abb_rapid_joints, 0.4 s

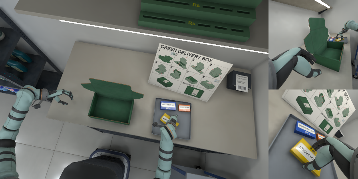R joints 19 27 8 106 42 -108 65, 497 -393 876, 0 -1 -100, 87 -49 0, 54, tips 13 7 105, 18 73 105, 3 73 105. L joints 31 50 -8 96 123 -86 20, 485 222 989, -25 -56 -79, -81 57 -15, 27, tips 12 -19 105, 18 -59 105, 3 -59 105. Torso joints 268. Base. Camera 314 -193 1861, 34 6 -94, 19 -98 1
T_ROB_R: MoveAbsJ [19.1,26.8,7.6,106.2,42.3,-108.5,65.2], vmax, fine, tool0;
T_ROB_R: g_MoveTo 53.6;
T_ROB_R: Set_thumb [12.7,7.0,104.7];
T_ROB_R: Set_index [17.7,73.0,105.3];
T_ROB_R: Set_middle [3.4,73.5,104.9];
T_ROB_L: MoveAbsJ [30.6,49.6,-7.6,95.6,122.7,-85.7,20.4], vmax, fine, tool0;
T_ROB_L: g_MoveTo 26.9;
T_ROB_L: Set_thumb [12.5,-19.5,104.8];
T_ROB_L: Set_index [17.5,-59.0,105.4];
T_ROB_L: Set_middle [3.5,-58.8,105.5];
Set_torso [267.9];
Set_base [0.0,0.0,0.0];

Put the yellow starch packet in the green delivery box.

T_ROB_R: MoveAbsJ [27.7,25.2,13.3,109.4,50.9,-126.5,69.0], vmax, fine, tool0;
T_ROB_R: g_MoveTo 38.9;
T_ROB_R: Set_thumb [13.1,18.8,104.2];
T_ROB_R: Set_index [17.6,65.5,105.2];
T_ROB_R: Set_middle [3.5,68.9,104.4];
T_ROB_L: Set_thumb [12.5,-19.0,104.6];
T_ROB_L: Set_index [17.5,-59.6,105.5];
T_ROB_L: Set_middle [3.5,-59.3,105.7];
Set_base [0.1,-0.1,0.0];
